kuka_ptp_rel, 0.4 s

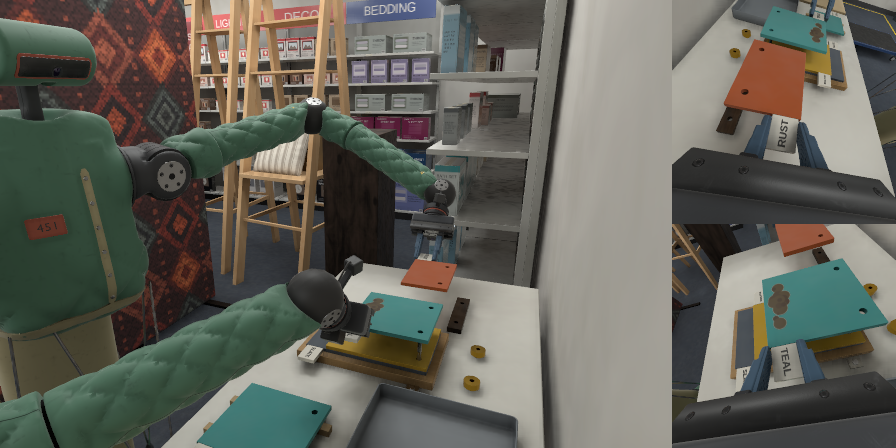R joints 71 16 -77 96 -81 56 -36, 683 277 101, -22 73 -64, 96 28 0, 35. L joints -4 104 -20 95 -21 62 -100, 626 658 109, 22 -74 -63, -96 -29 0, 35. Torso joints 639. Camera 1125 -296 530, -61 73 -30, 77 64 -1

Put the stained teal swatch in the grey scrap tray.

R: PTP_REL {A1 0.12, A2 0.14, A3 -0.09, A4 0.22, A5 -0.46, A6 -0.30, A7 0.61}
R: GRIP(25.4)
L: GRIP(25.0)
